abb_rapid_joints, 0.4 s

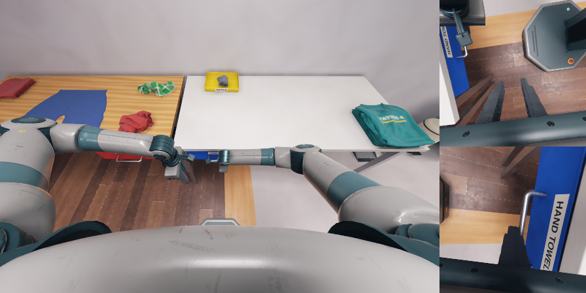R joints 47 15 -99 81 29 -60 -3, 546 -7 693, 32 8 -94, 95 -1 32, 0. L joints 67 45 -105 130 56 -72 1, 388 168 894, 1 -10 -99, -100 -1 -1, 36. Torso joints 861. Base. Head 0 57. Camera 120 0 1572, 54 0 -84, 0 -100 0
T_ROB_R: MoveAbsJ [47.3,15.1,-98.6,81.3,29.4,-60.4,-3.2], vmax, fine, tool0;
T_ROB_R: g_MoveTo 0.0;
T_ROB_L: MoveAbsJ [66.6,45.2,-105.0,130.3,55.8,-72.0,1.4], vmax, fine, tool0;
T_ROB_L: g_MoveTo 35.7;
Set_torso [860.6];
Set_base [0.0,0.0,0.0];
Set_head [0.0,57.3];

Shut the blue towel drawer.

T_ROB_R: MoveAbsJ [46.8,15.2,-98.5,82.2,27.6,-61.2,-1.9], vmax, fine, tool0;
T_ROB_L: MoveAbsJ [66.6,45.2,-105.0,130.5,55.7,-72.1,1.5], vmax, fine, tool0;
Set_base [0.4,0.1,0.0];
Set_head [0.0,57.2];
